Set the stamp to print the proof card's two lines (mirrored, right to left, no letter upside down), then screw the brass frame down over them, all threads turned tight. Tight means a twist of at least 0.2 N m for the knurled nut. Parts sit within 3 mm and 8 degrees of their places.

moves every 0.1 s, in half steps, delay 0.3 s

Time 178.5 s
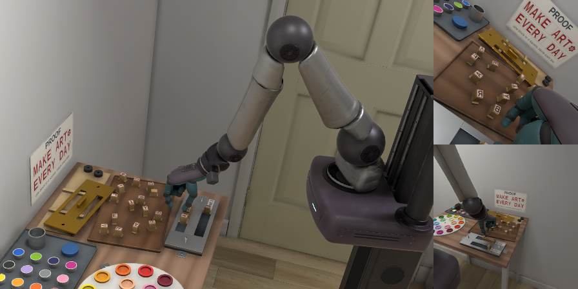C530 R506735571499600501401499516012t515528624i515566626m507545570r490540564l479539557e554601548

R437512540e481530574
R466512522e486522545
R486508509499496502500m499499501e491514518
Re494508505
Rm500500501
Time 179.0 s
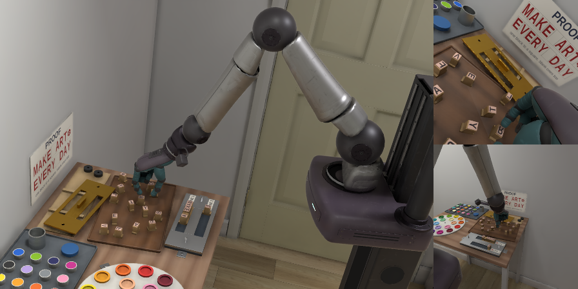C530 R486736582501600500400501503012t515528624i515566626m507544572r490540566l478539559e549606571

hold
hold
hold
hold
hold
R504498498
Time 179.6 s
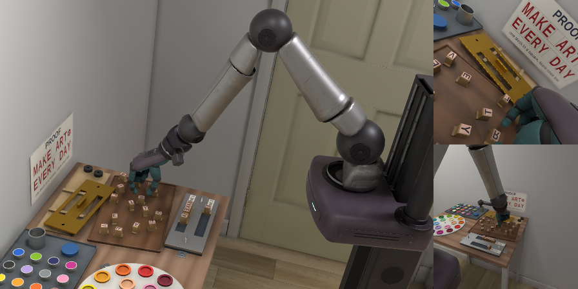C530 R483738584500600500400500500012t515528624i515566626m506544574r490540566l478539559e548608574

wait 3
R500510500
R498520499502502501500
R498528499
R500526500
R500520500500500500500
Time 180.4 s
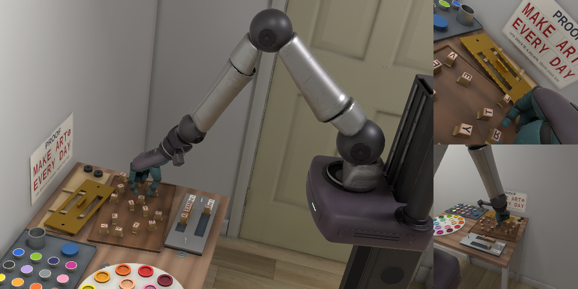C530 R483738584500600500400500500012t515528624i515566626m506544574r490540566l478539559e548608573

R502514501t500504501i500495500
R502508501
Rt500504500i500494500
R502502501t500506500i501494500
Rt500503499i500497499
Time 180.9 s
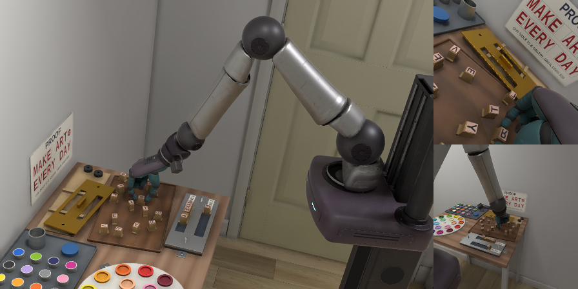C530 R483743584500600500400500501011t515529624i515565626m506544574r490540566l478539559e544612571

Rt501507498i501494498m500500498r500500499l501500499
R503498500t501508497i501493497m500500497r500500497l501500497
R503486500t501509498i501492498m500500497
R504472498500496500500m500500497r500500497l500500498
R508456496500482500500m500500497r500500497l500500498
